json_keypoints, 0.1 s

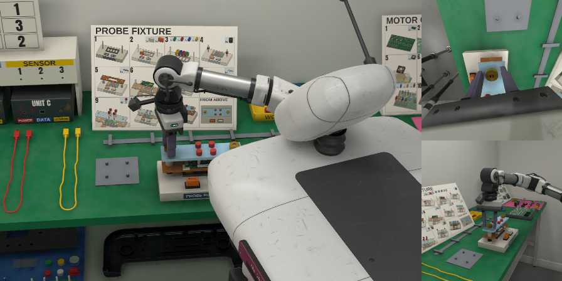R 725 101 112, 0 0 -100, 100 -8 0, 39. Camera -642 568 1205, 74 -32 -60, -37 -93 3
{"arm": {"points": [725.5, 100.9, 232.1, 696.2, 103.2, 112.1, 754.5, 98.3, 112.0]}}

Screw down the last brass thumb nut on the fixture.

{"arm": {"points": [725.2, 100.3, 231.2, 697.3, 102.6, 111.2, 752.6, 97.8, 111.1]}}
